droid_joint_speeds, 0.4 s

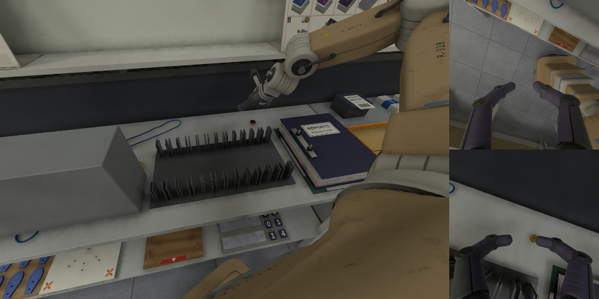R joints -36 126 20 110 -37 -20 -130, 512 -482 116, 65 -20 -73, -17 -98 12, 36, tips 0 -27 130, 0 26 131. L joints 164 48 -144 111 -84 40 -136, 318 410 223, 0 0 -100, 0 -100 0, 30, tips 0 24 146, 0 -23 147. Torso joints 416. Base. Head -37 46. Camera 93 -48 480, 56 -41 -72, -60 -80 0

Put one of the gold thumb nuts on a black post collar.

[-0.47, 0.07, 0.01, -0.88, 0.20, 0.92, -0.20, 0.72, 0.000, 0.000, 0.000, 0.000, 0.000, 0.000, 0.01, 0.00, 0.00, 0.01, 0.00, 0.00, 0.00, 0.76, 0.000, 0.000, 0.000, 0.000, 0.000, 0.000, 0.000, -0.001, 0.000, -0.001, 0.00, 0.00]
